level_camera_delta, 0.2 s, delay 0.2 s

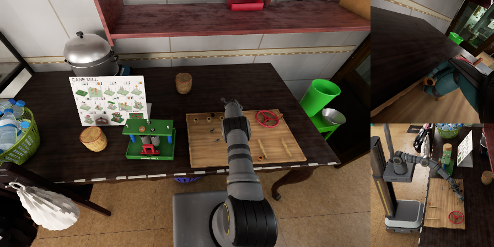R 306 773 692, -14 94 31, 90 0 43, 19, tips 13 23 104, 19 54 105, 3 56 106. Base. Camera 1545, 0 79 61, 100 0 0

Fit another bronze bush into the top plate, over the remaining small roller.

R471469487500494500485t502518494i499488496m500492497 B500500500
